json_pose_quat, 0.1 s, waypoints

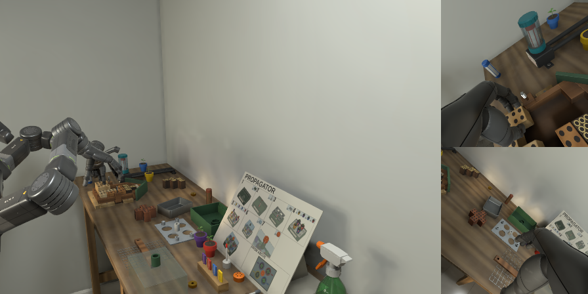R 437 -138 264, 0 0 -100, 99 10 0, 96, tips 15 -12 123, 21 106 124, 4 106 125, -13 107 122, -28 104 102. L 539 409 69, 12 -3 -99, -3 -100 3, 25, tips 15 -26 124, 25 -65 125, 6 -66 125, -10 -43 56, -22 -42 51. Base. Camera 202 -1479 713, 46 85 -25, 88 -47 -1
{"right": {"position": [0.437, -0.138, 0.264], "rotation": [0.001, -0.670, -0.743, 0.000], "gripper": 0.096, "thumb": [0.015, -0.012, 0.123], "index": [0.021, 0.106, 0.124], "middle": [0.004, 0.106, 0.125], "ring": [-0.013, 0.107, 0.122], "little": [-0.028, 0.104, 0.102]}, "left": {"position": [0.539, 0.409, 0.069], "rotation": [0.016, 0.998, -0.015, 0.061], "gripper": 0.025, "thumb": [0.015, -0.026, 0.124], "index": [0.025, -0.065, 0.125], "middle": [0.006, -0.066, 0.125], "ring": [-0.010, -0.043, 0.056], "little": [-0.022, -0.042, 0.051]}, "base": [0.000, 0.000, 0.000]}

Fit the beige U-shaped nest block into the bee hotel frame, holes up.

{"right": {"position": [0.438, -0.139, 0.264], "rotation": [0.000, -0.673, -0.740, 0.001]}, "left": {"position": [0.538, 0.410, 0.060], "rotation": [0.013, 0.998, -0.012, 0.064], "gripper": 0.010, "thumb": [0.016, -0.037, 0.121], "index": [0.024, -0.060, 0.124], "middle": [0.006, -0.062, 0.124], "ring": [-0.011, -0.042, 0.056], "little": [-0.021, -0.042, 0.051]}}
